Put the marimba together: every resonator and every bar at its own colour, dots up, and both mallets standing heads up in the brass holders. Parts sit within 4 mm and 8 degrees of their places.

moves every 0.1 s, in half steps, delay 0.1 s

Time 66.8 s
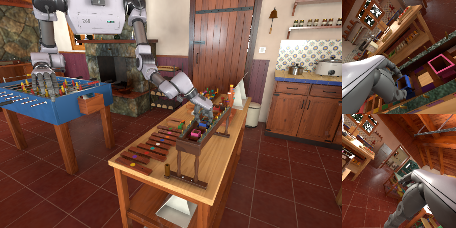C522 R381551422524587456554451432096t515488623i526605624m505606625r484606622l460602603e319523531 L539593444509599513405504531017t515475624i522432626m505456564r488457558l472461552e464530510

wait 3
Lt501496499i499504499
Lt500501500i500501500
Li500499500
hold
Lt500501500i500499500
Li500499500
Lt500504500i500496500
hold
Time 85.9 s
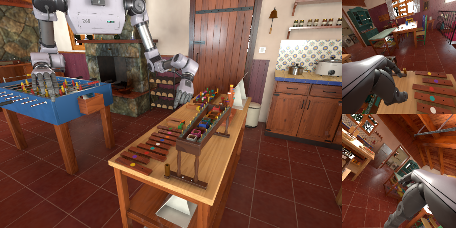C522 R381551422524587456554451432096t515488623i526605624m505606625r484606622l460602603e319523530 L505577469465594498503504600024t515481625i523427625m505456575r489460566l473463559e476536559

L485496557502536496500
L485498555502536496500
L485498552502536496500
L487498545502530496500
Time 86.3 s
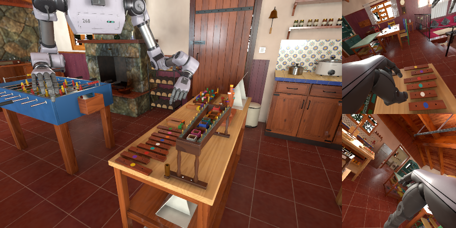C522 R381551422524587456554451432096t515488623i526605624m505606625r484606622l460602603e319523530 L501576481469595507529502596024t515481625i523427625m505456575r489460566l473463559e480534567

L490498536502524496500
L493500525501516499500
L495500515500510500500
L498500507
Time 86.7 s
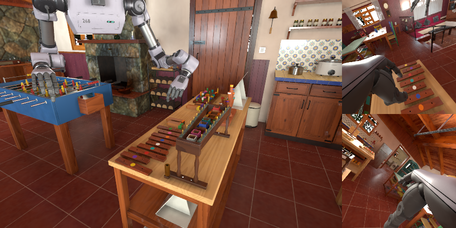C522 R381551422524587456554451432096t515488623i526605624m505606625r484606622l460602603e319523530 L500576487473595511541501591024t515481625i523427625m505456575r489460566l473463559e482532571

hold
hold
L500500500
B500501501
B501506505
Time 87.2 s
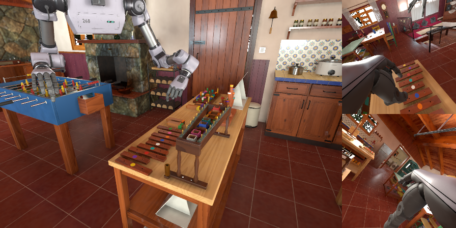C522 R381551422524587456554451432096t515488623i526605624m505606625r484606622l460602603e319523530 L500576488473595511542501591024t515481625i523427625m505456575r489460566l473463559e482532571

B502515512
B503525520
B504535528
B505544535
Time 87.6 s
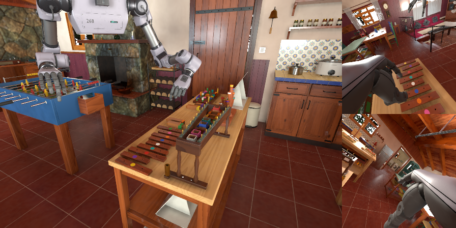C522 R393551424526587457557451434096t515488623i526605624m505606625r484606622l460602603e328523530 L508576496472595510538501592024t515481625i523427625m505456575r489460566l473463559e488532580

B505553543
B505560549
B505564552
B506568554
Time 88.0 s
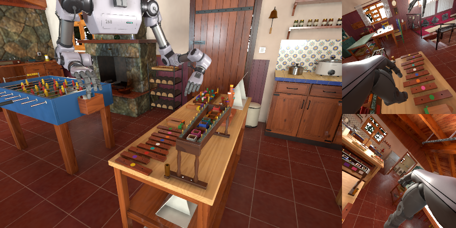C522 R427551436531587461565451442096t515488623i526605624m505606625r484606622l460602603e350523533 L532576521471595506526501597024t515481625i523427625m505456575r489460566l473463559e502532604

B506568555
B506569556
B505565553
B505562551
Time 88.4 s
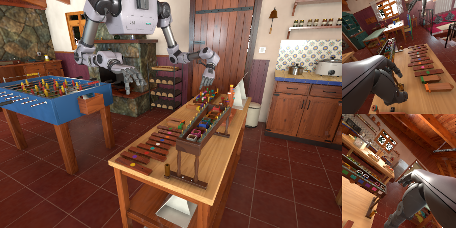C522 R467551457537587467574451454096t515488623i526605624m505606625r484606622l460602603e376523540 L557576558470595502510501600024t515481625i523427625m505456575r489460566l473463559e514532635

B505558548
B505551541
B504544535
B503533527
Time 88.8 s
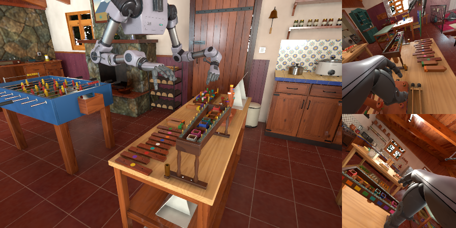C522 R497551478541587472579451464096t515488623i526605624m505606625r484606622l460602603e394523548 L573576591470595498496501600024t515481625i523427625m505456575r489460566l473463559e519532659

B503524520
B502513511
hold
hold
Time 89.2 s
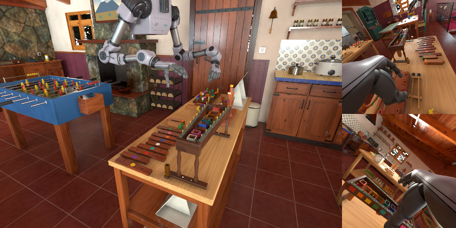C522 R508551488543587474581451468096t515488623i526605624m505606625r484606622l460602603e400523551 L578576604471595496491501600024t515481625i523427625m505456575r489460566l473463559e520532667

hold
hold
hold
hold
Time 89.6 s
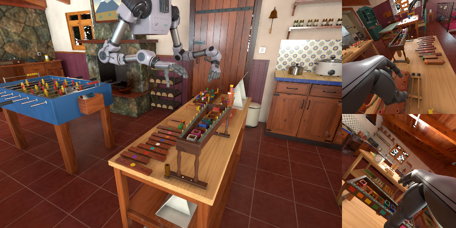C522 R507551487543587474581451468096t515488623i526605624m505606625r484606622l460602603e399523550 L577576604470595496491501600024t515481625i523427625m505456575r489460566l473463559e520532667

L494508505500504500500
L487522512501508499500
L478548517501514499500
L472572520503522497500
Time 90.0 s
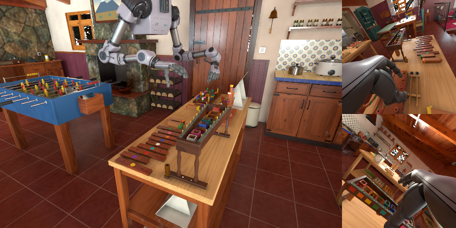C522 R507551487543587474581451468096t515488623i526605624m505606625r484606622l460602603e400523550 L574583607471596499499501600024t515481625i523427625m505456575r489460566l473463559e518533666

L468590524503526497500
L466598525503528497500
L465602527503528494500
L468598524503528494500
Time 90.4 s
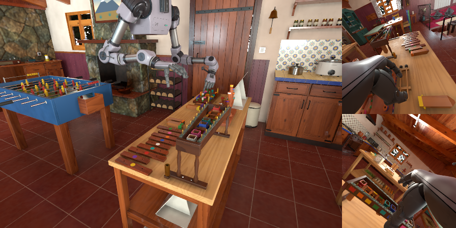C522 R507551487543587474581451468096t515488623i526605624m505606625r484606622l460602603e400523550 L568602612474596506517499599024t515481625i523427625m505456575r489460566l473463559e514536659

L469596523503526497500
L478588517503522497500
L484574512503514497500
L493554504
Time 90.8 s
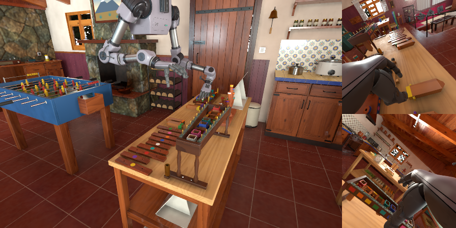C522 R507551487543587474581451468096t515488623i526605624m505606625r484606622l460602603e400523550 L562622616476597511532497595024t515481625i523427625m505456575r489460566l473463559e516539650

L499534501501502499500
L500518500
L500508500
hold
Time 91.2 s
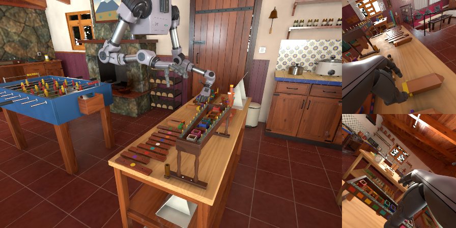C522 R507551487543587474581451468096t515488623i526605624m505606625r484606622l460602603e400523550 L562626616477597512533496594024t515481625i523427625m505456575r489460566l473463559e517539647

hold
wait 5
L499500499
hold
hold
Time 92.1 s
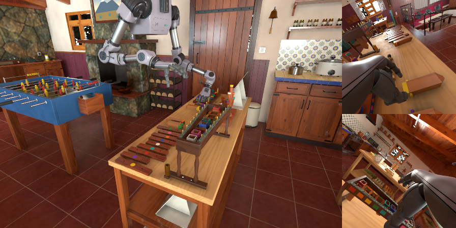C522 R507551487543587474581451468096t515488623i526605624m505606625r484606622l460602603e400523550 L562626616477597512533496594024t515481625i523427625m505456575r489460566l473463559e517539647

hold
L500510500
L500522500
L499532499
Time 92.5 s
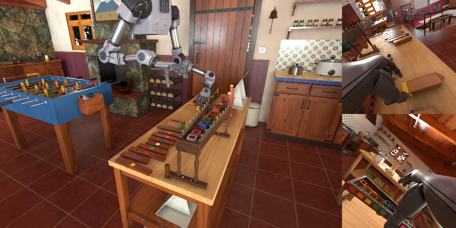C522 R507551487543587474581451468096t515488623i526605624m505606625r484606622l460602603e400523550 L562629616477597512533496594024t515481625i523427625m505456575r489460566l473463559e518539646

L499538499
L499538499
L500532500
L501524501
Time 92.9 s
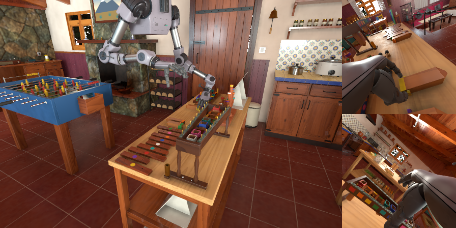C522 R507551487543587474581451468096t515488623i526605624m505606625r484606622l460602603e400523550 L562636616477597512533497594024t515481625i523427625m505456575r489460566l473463559e523538641

L500518500
L500510500
hold
hold
